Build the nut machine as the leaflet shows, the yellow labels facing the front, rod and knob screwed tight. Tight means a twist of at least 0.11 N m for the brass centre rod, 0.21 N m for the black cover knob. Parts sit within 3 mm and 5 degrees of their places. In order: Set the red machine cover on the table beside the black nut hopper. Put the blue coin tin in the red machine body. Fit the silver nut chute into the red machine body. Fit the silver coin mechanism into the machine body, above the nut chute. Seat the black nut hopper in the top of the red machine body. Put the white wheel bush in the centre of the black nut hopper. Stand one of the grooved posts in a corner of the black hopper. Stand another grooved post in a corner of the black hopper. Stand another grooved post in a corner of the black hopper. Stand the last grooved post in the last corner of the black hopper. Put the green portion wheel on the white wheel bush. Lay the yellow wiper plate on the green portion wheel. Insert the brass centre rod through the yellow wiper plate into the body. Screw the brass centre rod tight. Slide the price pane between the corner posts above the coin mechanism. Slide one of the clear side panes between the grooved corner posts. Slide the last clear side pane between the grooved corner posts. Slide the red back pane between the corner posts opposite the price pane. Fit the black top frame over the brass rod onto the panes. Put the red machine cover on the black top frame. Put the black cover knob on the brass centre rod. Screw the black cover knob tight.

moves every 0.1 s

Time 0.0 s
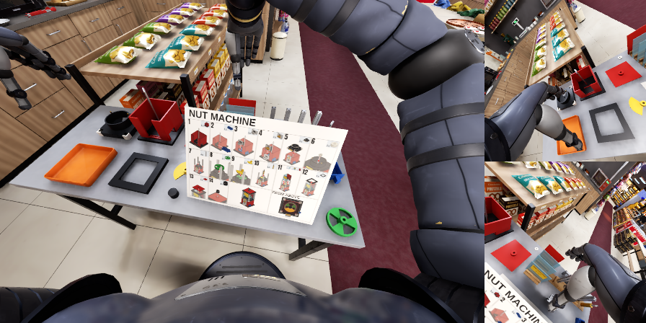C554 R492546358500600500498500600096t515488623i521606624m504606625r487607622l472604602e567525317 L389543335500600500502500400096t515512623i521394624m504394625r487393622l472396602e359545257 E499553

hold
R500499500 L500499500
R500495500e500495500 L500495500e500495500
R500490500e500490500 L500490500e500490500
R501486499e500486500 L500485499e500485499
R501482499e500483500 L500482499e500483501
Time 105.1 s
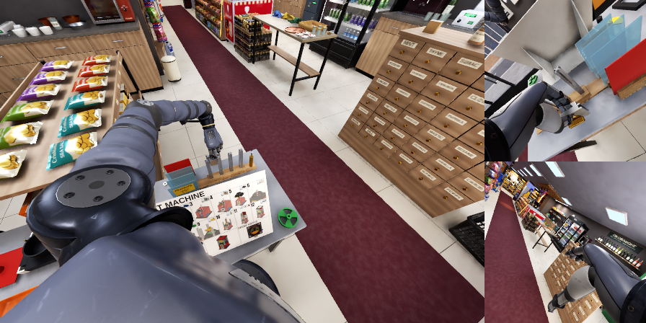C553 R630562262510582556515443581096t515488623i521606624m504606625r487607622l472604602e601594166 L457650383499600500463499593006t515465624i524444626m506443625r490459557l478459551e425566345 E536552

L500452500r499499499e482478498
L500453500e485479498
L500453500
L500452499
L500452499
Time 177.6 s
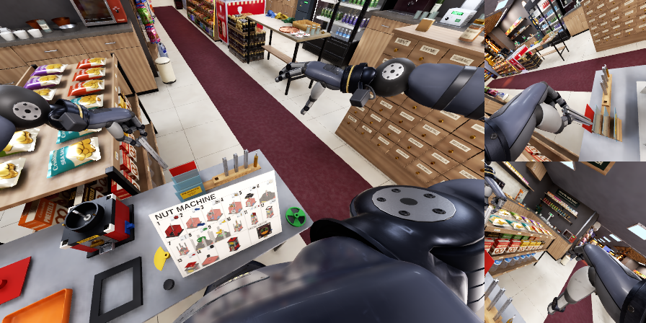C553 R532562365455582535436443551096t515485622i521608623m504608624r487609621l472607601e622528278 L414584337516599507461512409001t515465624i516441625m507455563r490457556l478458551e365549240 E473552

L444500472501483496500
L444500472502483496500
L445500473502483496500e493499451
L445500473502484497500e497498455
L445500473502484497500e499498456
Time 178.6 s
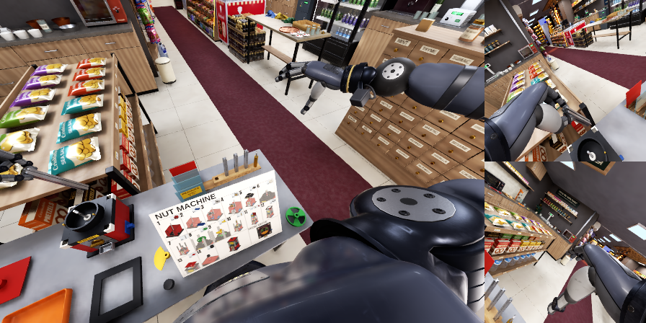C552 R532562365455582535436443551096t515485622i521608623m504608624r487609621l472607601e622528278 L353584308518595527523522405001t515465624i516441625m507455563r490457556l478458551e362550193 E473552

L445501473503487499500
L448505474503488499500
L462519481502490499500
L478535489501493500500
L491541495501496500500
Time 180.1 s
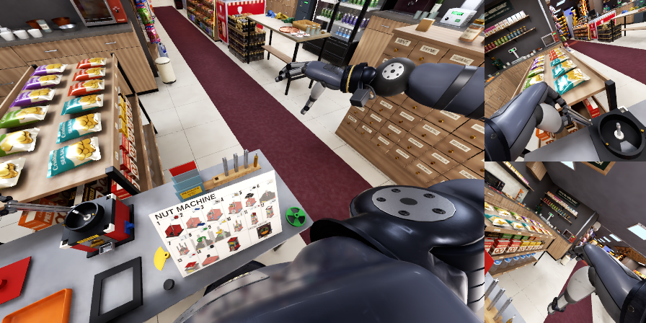C552 R532562365455582535436443551096t515485622i521608623m504608624r487609621l472607601e622528278 L329608296514593535543526413001t515464624i516441625m507455563r490457556l478458551e364553187 E473552

L500499501505498496500
L499500501504498497500
hold
L501502500
L501505500
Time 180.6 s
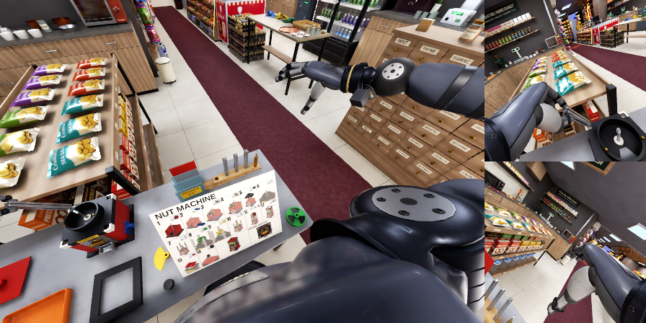C552 R532562365455582535436443551096t515485622i521608623m504608624r487609621l472607601e622528278 L329608297517590540546529416001t515464624i516441625m507455563r490457556l478458551e364553187 E473552

L501506500
L500504500
L500502499
hold
L499500497
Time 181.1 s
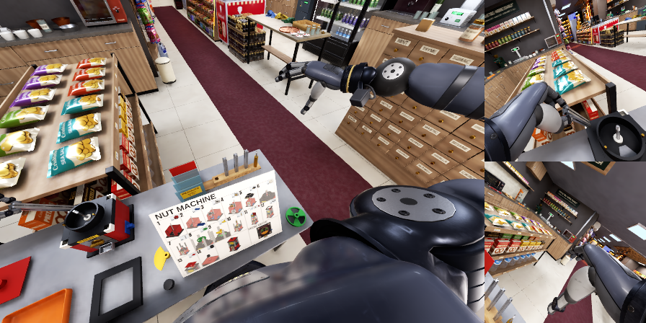C552 R532562365455582535436443551096t515485622i521608623m504608624r487609621l472607601e622528278 L329610296517590540546529416001t515464624i516441625m507455563r490457556l478458551e364554187 E473552

L498500495
L498500494
L499500495
L501499501497501500500
L503497507494500502500
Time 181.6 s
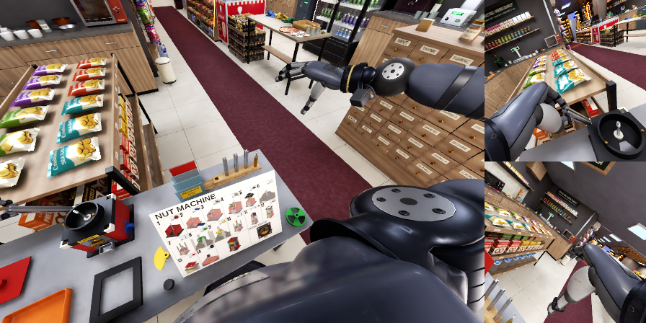C552 R532562365455582535436443551096t515485622i521608623m504608624r487609621l472607601e622528278 L329610295517591539545528415001t515465624i516441625m507455563r490457556l478458551e364553186 E473552

L505497513491500503500t505470486i506531484e495496513
L507497516489500504500
L507496518488500505500
L507498518487500505500
L506498517487500505500
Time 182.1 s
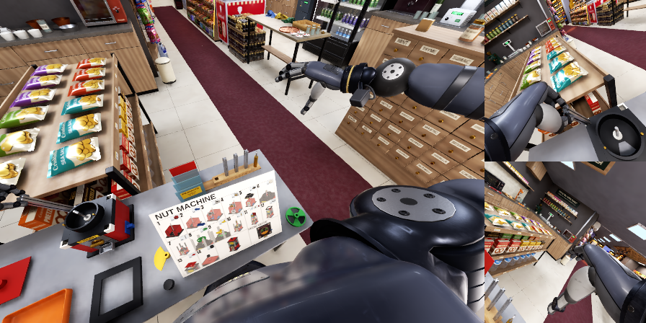C552 R532562365455582535436443551096t515485622i521608623m504608624r487609621l472607601e622528278 L332609302510598519544513411001t516465624i516441625m507455563r490457556l478458551e362553196 E473552

L506499516489500505500
L505500513492500504500
L504501509495500502500
L502502505497500501500
L501502502
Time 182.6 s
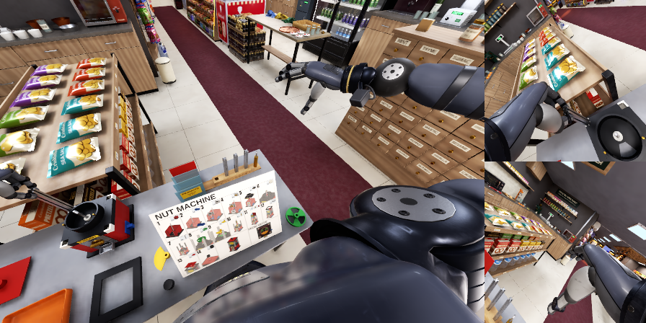C553 R532562365455582535436443551096t515485622i521608623m504608624r487609621l472607601e622528278 L334610308504600505544503410001t516465624i516441625m507455563r490457556l478458551e360553206 E473552

hold
hold
hold
R501500500
L501501500
R500500500 L500505500
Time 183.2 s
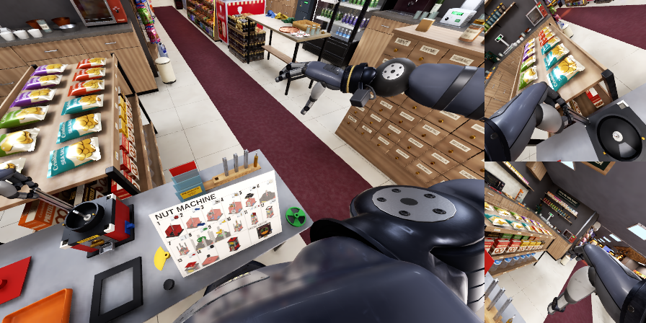C552 R532562365455582535436443551096t515485622i521608623m504608624r487609621l472607601e622528278 L334610308504600505543503410001t516465624i516441625m507455563r490457556l478458551e360553206 E473552

L500509500
L500507500
hold
hold
Lt502484495i503517494
L500500500t500499500i500501500
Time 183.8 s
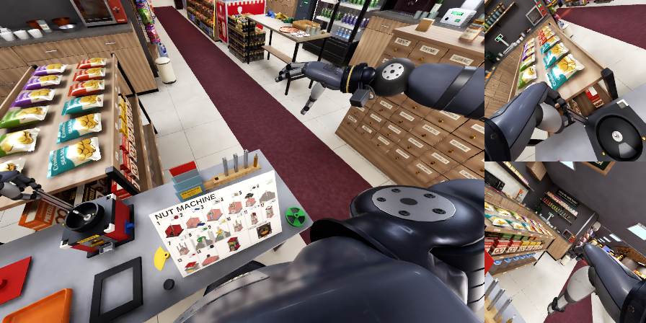C552 R532562365455582535436443551096t515485622i521608623m504608624r487609621l472607601e622528278 L334612308504600505543503410002t516465624i517440626m507455563r490457556l478458551e360553207 E473552

Lt500501500i500499500
L499500500t500502500i499498500
Lt500503499i499497499
Lt500507499i499494499m500500502r500501502l500501501
Lt500506500m500500504r501504504l501502505
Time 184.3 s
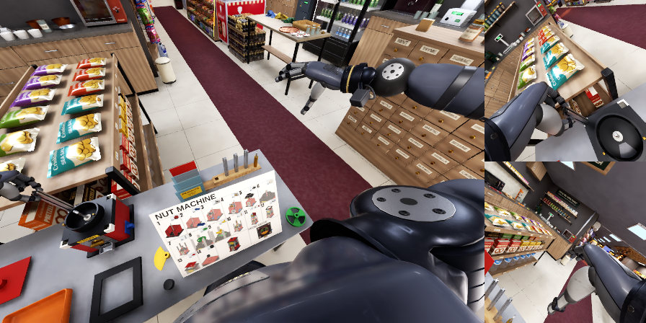C552 R532562365455582535436443551096t515485622i521608623m504608624r487609621l472607601e622528278 L334612308504600505543503410011t516471624i515435625m507455564r490458557l478459552e360553206 E473552

Li500497500m500501504r500501505l500501503
L501498500t499501501m500501507r500501503l501501505
L500492500m500500504r500499504l501501504
L500485500m499499504
L500482500m499500502r500499503l500500502
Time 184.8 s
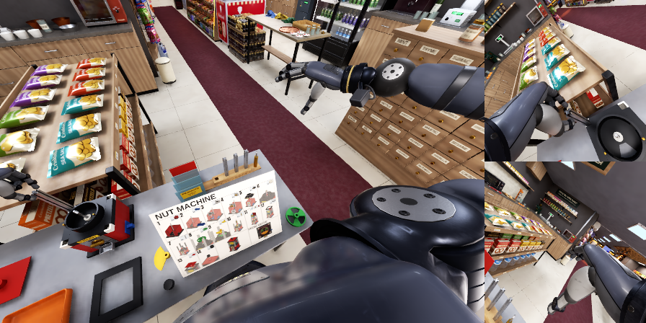C552 R532562365455582535436443551096t515485622i521608623m504608624r487609621l472607601e622528278 L334608308504600506543503410014t515473625i515433625m506456571r490459563l479461558e360553206 E473552

L500484500m500500502r500500502
L500491500m500500502l500500501
Lm500500502r500501501
Lr500501501
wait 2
B500500504
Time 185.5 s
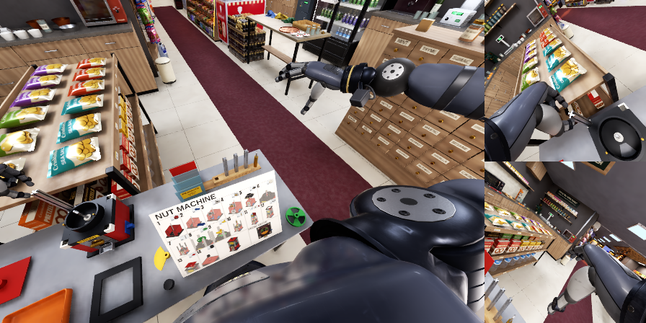C552 R532562365455582535436443551096t515485622i521608623m504608624r487609621l472607601e622528278 L334605308504600505543503410014t515473625i515433625m506456574r490460566l478461560e360552206 E473552

B500500512
B500500521
R498499499 L499500499 B500500530
B500500538
R499500500 L499500498 B500500546
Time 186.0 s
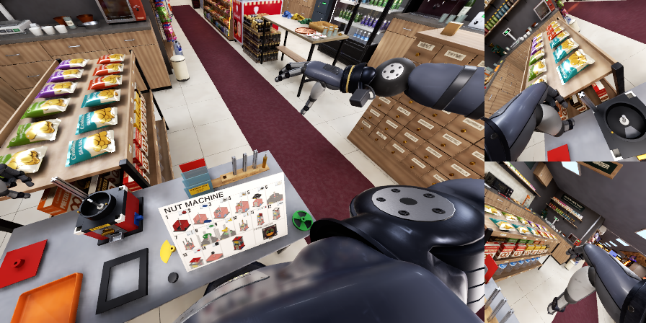C553 R532562365455582535436443551096t515485622i521608623m504608624r487609621l472607601e622528278 L334605308504600505543503410014t515473625i515433625m506456574r490460566l478461560e360552206 E473552

R499500500 B500500553
B500500559
B500500565
L499500499 B500500570
R499499500 B500500574
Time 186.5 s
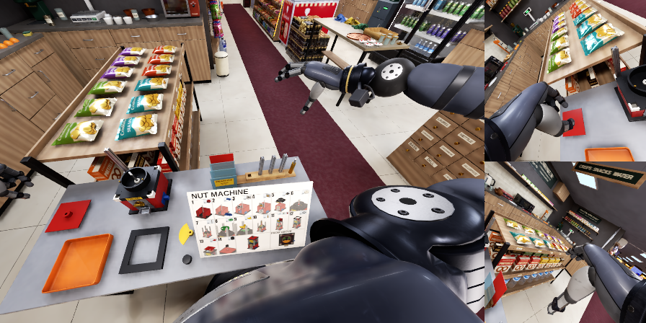C553 R531562365455582535436443551096t515485622i521608623m504608624r487609621l472607601e621528278 L334605308504600505543503410014t515473625i515433625m506456574r490460566l478461560e360552205 E473552

B500500576
L500500499500499500500 B500500579
B500500581
B500500581
B500500580
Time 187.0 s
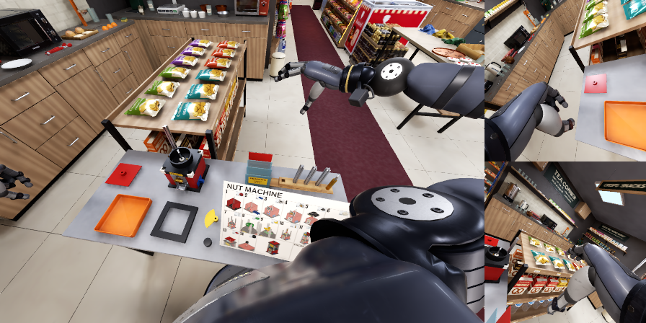C553 R531562365455582535436443551096t515485622i521608623m504608624r487609621l472607601e621528278 L334605308504600505544503410014t515473625i515433625m506456574r490460566l478461560e360552205 E473552

B500500579
B500500577
B500500574
B500500569
B500500564
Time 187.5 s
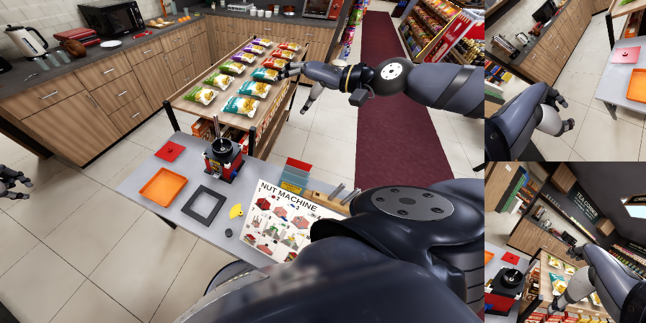C552 R531562365455582535436443551096t515485622i521608623m504608624r487609621l472607601e622528279 L334605308504600505544503410014t515473625i515433625m506456574r490460566l478461560e360552205 E473552

B500500558
L501500501 B500500552
R501500500 B500500544
B500500536
R502500500 L501499501 B500500528
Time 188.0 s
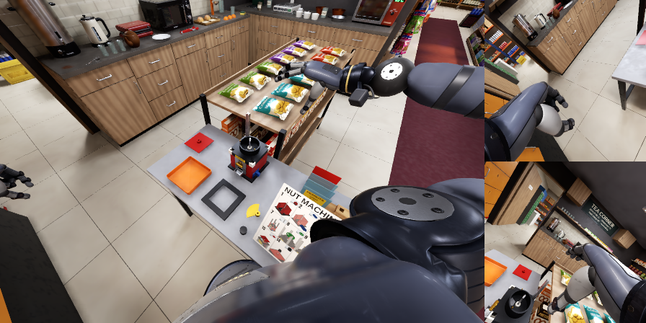C552 R531562365455582535436443551096t515485622i521608623m504608624r487609621l472607601e622528279 L334605308504600505544503410014t515473625i515433625m506456574r490460566l478461560e361552205 E473552

L501499501500501500500 B500500520
B500500512
R501500500 L501500501 B498500504
B490500500
B476500499
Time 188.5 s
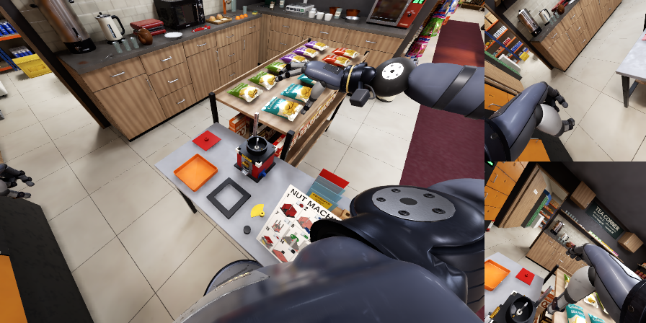C553 R532562365455582535436443551096t515485622i521608623m504608624r487609621l472607601e622528277 L334605308504600505543503410014t515473625i515433625m506456574r490460566l478461560e361552205 E473552

B463500500
B452500500
R503497493 B445500500
B440500500
B439500500
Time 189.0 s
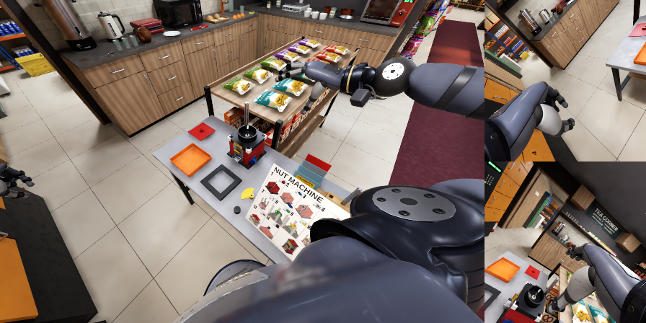C552 R532562365455582535436443551096t515485622i521608623m504608624r487609621l472607601e622528278 L334605308504600506543503410014t515473625i515433625m506456574r490460566l478461560e360552206 E473552

B442500500
B449500500
B458500500
B469500500
B482500500
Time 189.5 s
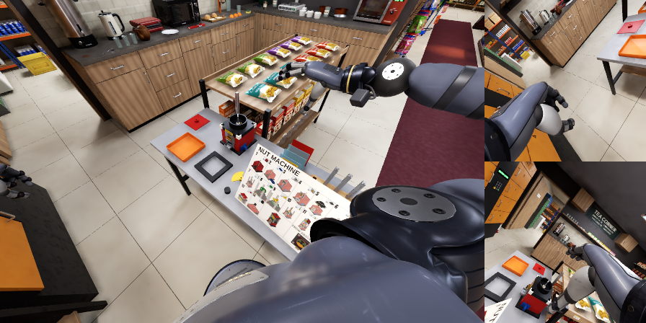C552 R532562365455582535436442551096t515485622i521608623m504608624r487609621l472607601e621528279 L334604309504600506543504410014t515473625i515433625m506456574r490460566l478461560e360552207 E473552

B494500498
B500500492
B501500484
B501500475
R503499498 L502498499 B500500466
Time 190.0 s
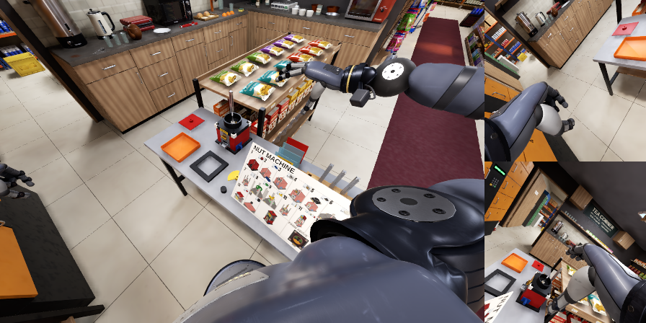C553 R532562365455582535436443551096t515485622i521608623m504608624r487609621l472607601e622528278 L334605308504600505543503410014t515473625i515433625m506456574r490460566l478461560e361552205 E473552

L502498500 B500500458
B500500450
R500501501 L500500502 B500500444
B500500438
L501500500 B500500433
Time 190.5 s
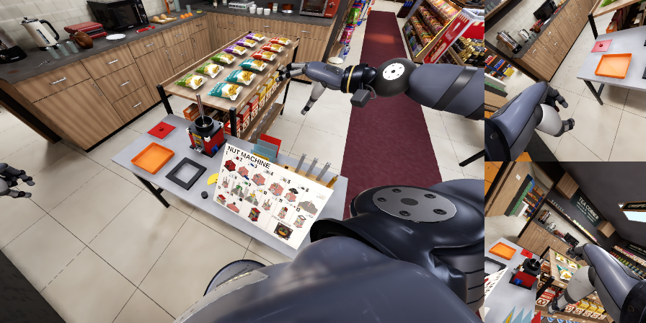C553 R532562365455582535436443551096t515485622i521608623m504608624r487609621l472607601e622528278 L334605309504600505543503410014t515473625i515433625m506456574r490460566l478461560e361552206 E473552

R502499499 B500500428
B500500424
B500500421
R500500500 L500500501 B500500419
B500500419
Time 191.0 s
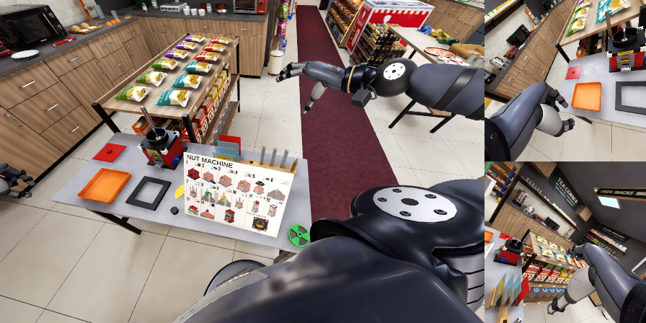C553 R532562365455582535436443551096t515485622i521608623m504608624r487609621l472607601e622528277 L334605309504600505543503410014t515473625i515433625m506456574r490460566l478461560e360552206 E473552

B500500419
B500500420
B500500422
B500500426
B500500430
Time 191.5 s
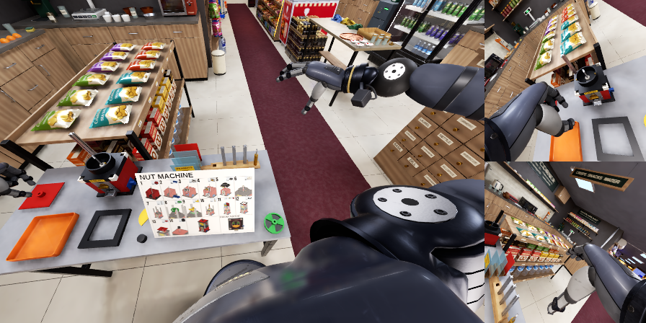C553 R532562365455582535436443551096t515485622i521608623m504608624r487609621l472607601e622529277 L334605309504600505543503410014t515473625i515433625m506456574r490460566l478461560e360552206 E473552

L500500499 B500500435
B500500440
B500500447
R499500500 L499500499 B500500454
B500500462
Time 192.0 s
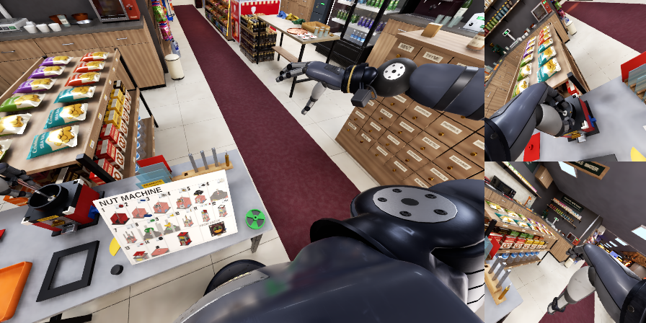C553 R532562365455582535436443551096t515485622i521608623m504608624r487609621l472607601e622528278 L334605309504600505543503410014t515473625i515433625m506456574r490460566l478461560e360552206 E473552

L499500499 B500500470
B500500479
L499500499 B500500488
R498500500 L499500498
hold
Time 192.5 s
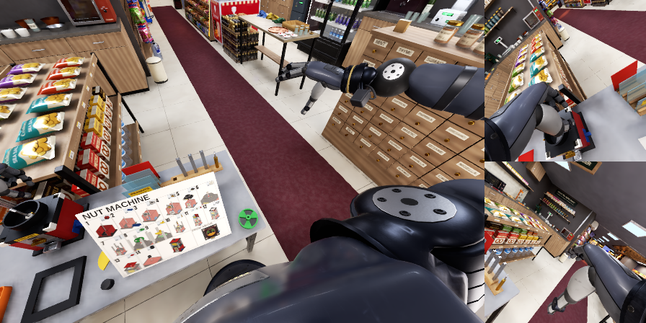C553 R532562365455582535436443551096t515485622i521608623m504608624r487609621l472607601e622528278 L334605308504600505544503410014t515473625i515433625m506456574r490460566l478461560e360552206 E473552

hold
hold
hold
L509501505t500502500i499499500
L519503512t500503500i499497500
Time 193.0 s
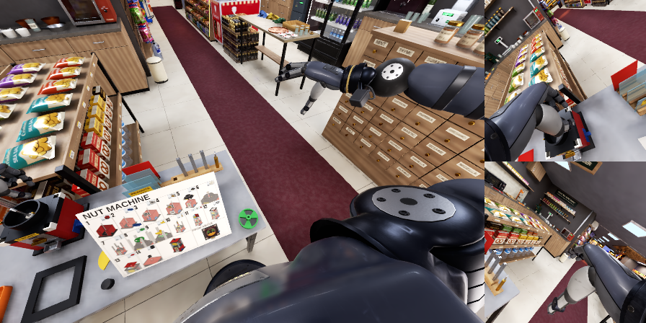C552 R532562365455582535436443551096t515485622i521608623m504608624r487609621l472607601e622528278 L335605309504600506544503410014t515474625i515432625m506456574r490460566l478461560e360552206 E473552

L528504519i500497500
L535505523
L543506528499500501500
L547507530
L548508531499500501500e503501533
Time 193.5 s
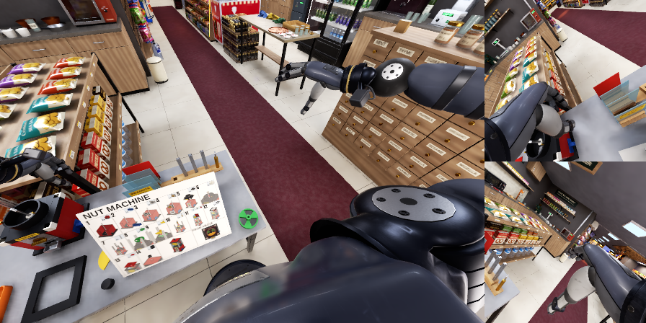C552 R532562365455582535436443551096t515485622i521608623m504608624r487609621l472607601e622528278 L356608322503600505544503410018t515476625i515430625m506456574r490460566l478461560e361554218 E473552

L548508531
L548507531499501501500
L548508531
L548507532499500501500
L548507531e517504544
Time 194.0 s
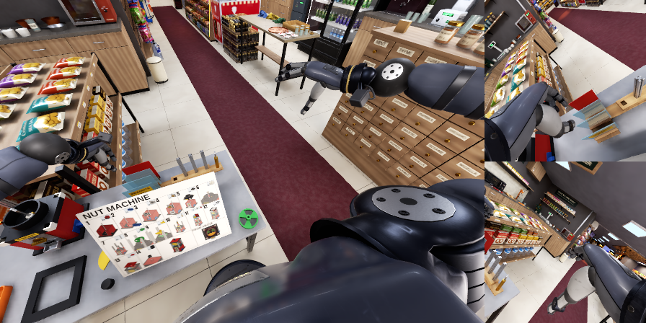C552 R532562365455582535436443551096t515485622i521608623m504608624r487609621l472607601e622528278 L382612340502600502543502410018t515476625i515429625m506456574r490460566l478461560e366557240 E473552

L549507531e520503543
L548507531499500501500e524505543
L548508530e528507543
L548510530e531508541
L547513530500501501500e534507539
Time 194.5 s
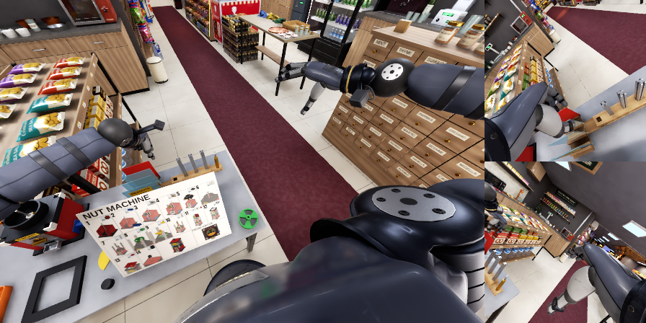C552 R532562365455582535436443551096t515485622i521608623m504608624r487609621l472607601e622528278 L408617357501600501543501410018t515476625i515429625m506456574r490460566l478461560e379560263 E473552

L543517528
L530525519500500500500
L515532509500500500500
L504530502
L500522500
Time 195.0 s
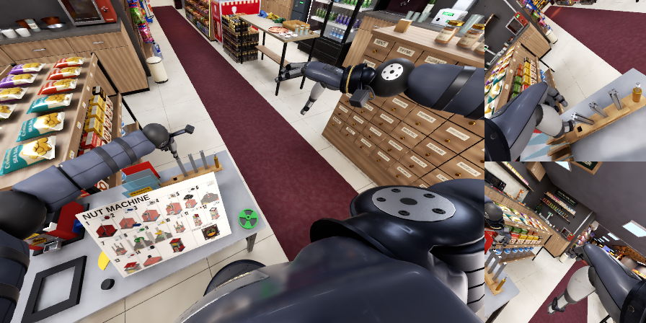C553 R532562365455582535436443551096t515485622i521608623m504608624r487609621l472607601e621528278 L422631366500600500542500409018t515476625i515429625m506456574r490460566l478461560e392568274 E473552

L499511499
hold
L500500500
hold
L499501500
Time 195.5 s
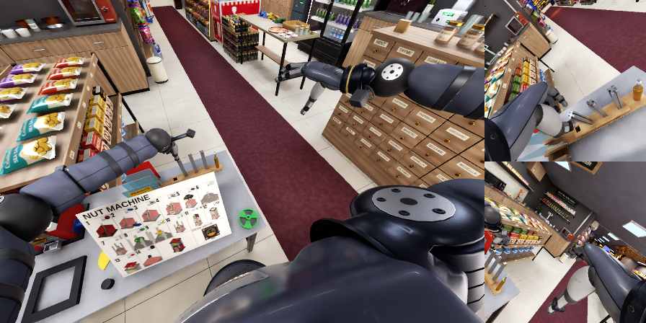C553 R532562365455582535436443551096t515485622i521608623m504608624r487609621l472607601e621528278 L422634366500600500542500409018t515476625i515429625m506456574r490460566l478461560e393570274 E473552

L499508499
L498515499499500500500e503504501
L499515499e504504503
L500512500
L500508500
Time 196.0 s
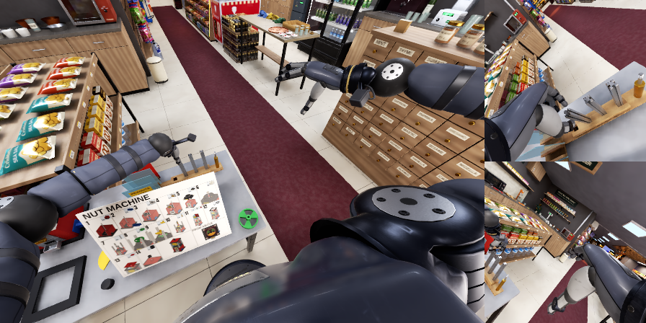C553 R532562365455582535436443551096t515485622i521608623m504608624r487609621l472607601e622528278 L422640365500600499542499409018t515476625i515429625m506456574r490460566l478461560e394572274 E473552

L500505500
hold
hold
hold
Lt500493500i499504500
hold
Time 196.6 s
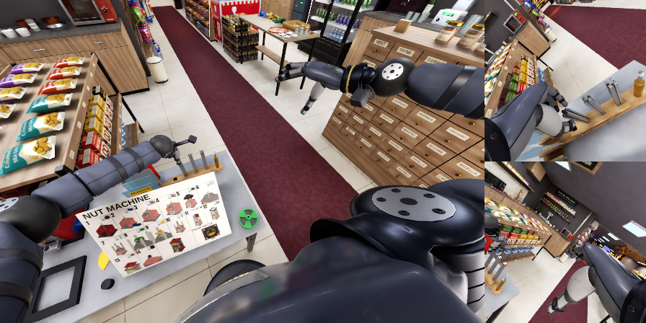C553 R532562365455582535436443551096t515485622i521608623m504608624r487609621l472607601e622528278 L422641366500600499542500409017t515475625i515430625m506456574r490460566l478461560e395572274 E473552

Lt500494500i500504500
Lt500495500i500505500
Lt500495500
Lt500495500i500505500
Lt500494500i501505500
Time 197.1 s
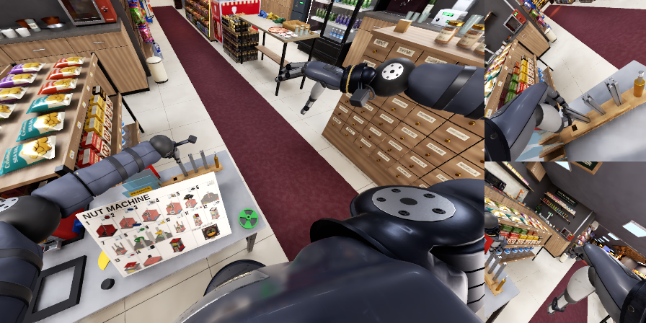C552 R532562365455582535436443551096t515485622i521608623m504608624r487609621l472607601e622528278 L422641366500600499542500409004t515466625i515437625m506456574r490460566l478461560e395572274 E473552

Lt500498500i500501500
Lt501488495i502512496m500500499r500500499l501500499
Lt503476489i504523490m500500497r500500497l501500497
Lt504468484i506531485
Lt504470485i506529486m500500497r500500497l501500497
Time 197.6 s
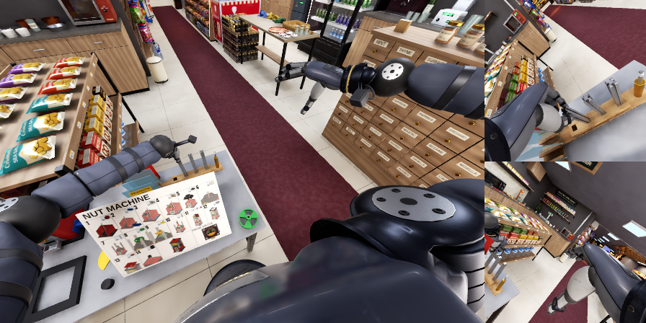C553 R532562365455582535436443551096t515485622i521608623m504608624r487609621l472607601e622528278 L422641366500600499542500409001t515463624i516439625m506456572r490460563l479461557e395572274 E473552

Lm500500497r500500497l500500498
Lm500500497l500500498
Lm500500497r500500497l500500498
hold
Lm500500497r500499497l500499498
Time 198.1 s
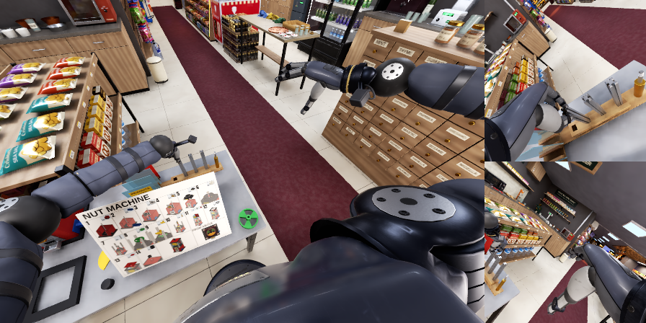C553 R532562365455582535436443551096t515485622i521608623m504608624r487609621l472607601e622528278 L422641366500600500542500409000t515463624i515439625m506456567r490460559l479461554e395572274 E473552

L500494500
L500483500m500500497l500499498
L499472500m500500497r499499499
L500464499
L500456499e491476499
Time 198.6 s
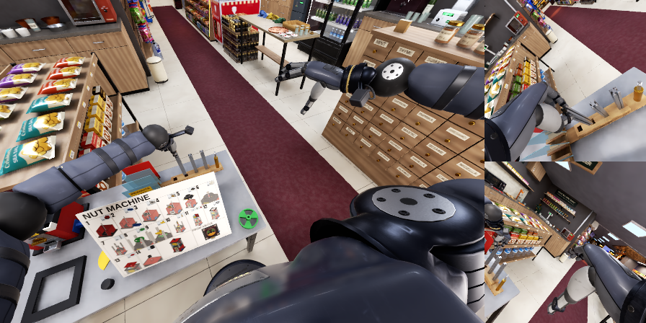C553 R532562365455582535436443551096t515485622i521608623m504608624r487609621l472607601e622528278 L422628365500600500542500409000t515463624i515439625m507456563r490458557l478459552e392568274 E473552

L500448500502500499500t503471486m500499499r500499499l500499499e490472499
L500442500503500499500e489472496
L499440499502500499500e491473496
L492441496502500499500e489473493
L482446491503500498500e482475485
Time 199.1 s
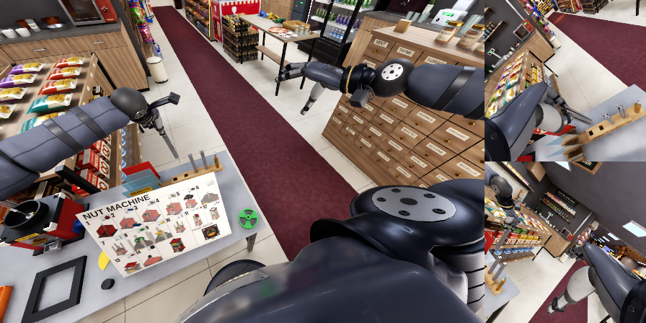C553 R532562365455582535436443551096t515485622i521608623m504608624r487609621l472607601e621528278 L419597364502600505542504409001t515463624i515439625m507455562r490458556l478458551e386553272 E473552

L468456484504501498500
L456469479504501498500
L449480476503500498500
L445490474503500499500e471499456
L445496474504501499500e474501454
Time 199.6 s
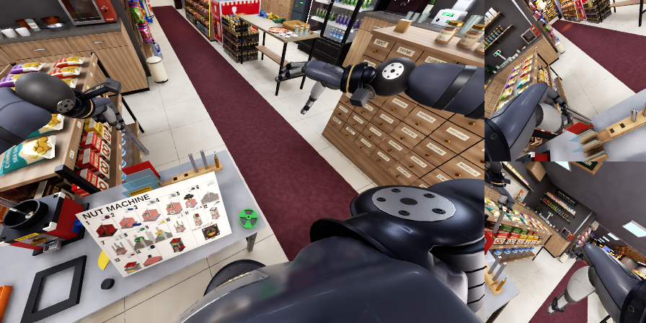C552 R532562365455582535436443551096t515485622i521608623m504608624r487609621l472607601e622528278 L394584353504599512542509410001t515463624i515439625m507455562r490458556l478458551e371548253 E473552

L446499474504501498500e478504454
L445500474504501498500e482507455
L444500474504500498500e486506458
L444500474504500498500e489503459
L445499474505500498500
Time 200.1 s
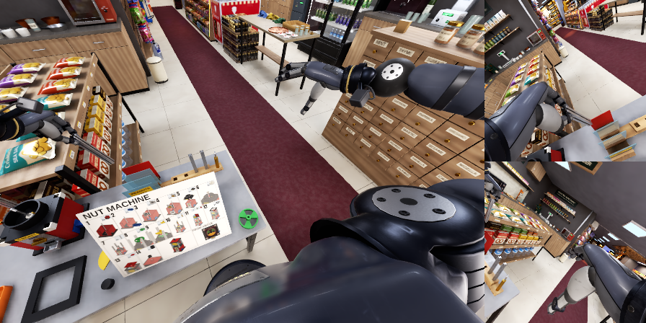C552 R532562365455582535436443551096t515485622i521608623m504608624r487609621l472607601e622528278 L364584338508598520541515410001t515463624i515439625m507455562r490458556l478458551e362550229 E473552

L445500473504500498500
L445500474504501499500
L445500474504501499500
L445500474504500499500
L445500474504500499500
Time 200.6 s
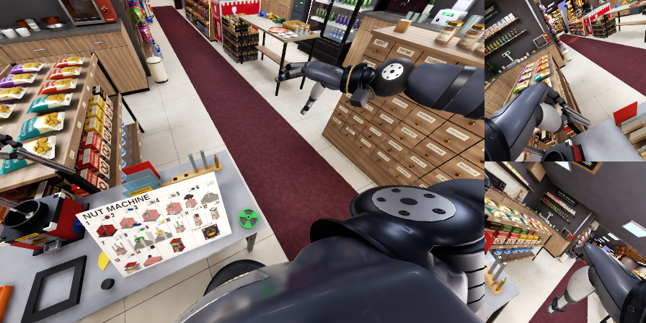C552 R532562365455582535436443551096t515485622i521608623m504608624r487609621l472607601e622528278 L333584324511596528541521411001t515463624i515439625m507455562r490458556l478458551e360553214 E473552

L445500474504500499500e500502491
L445501474504500499500e499500499
L445501474503500499500
L455511479503500499500
L473530487502501499500t505471487i506530486r500499500
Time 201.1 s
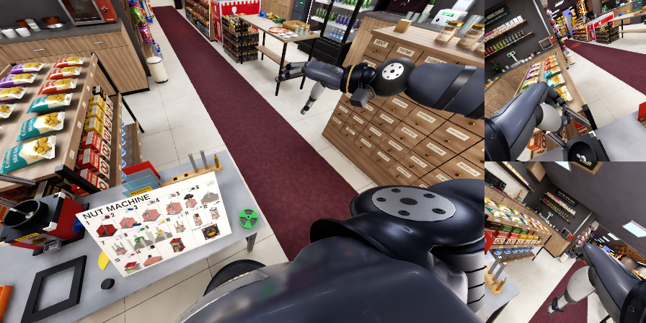C552 R532562365455582535436443551096t515485622i521608623m504608624r487609621l472607601e622528278 L306587311514593534541525413001t515463624i515439625m507455562r490458556l478458551e360555215 E473552

L487541494501501500500
L496541499
L500535500
L501527500
L500517499
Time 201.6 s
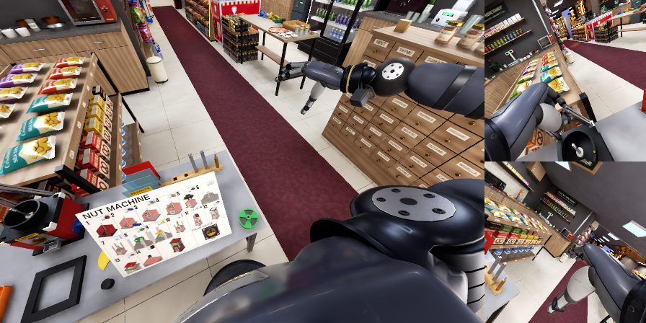C552 R532562365455582535436443551096t515485622i521608623m504608624r487609621l472607601e622528278 L304607311514593534541526412001t515463624i515439625m507455562r490457556l478458551e362563217 E473552

L500507499
hold
hold
hold
hold
L499499500504500497500
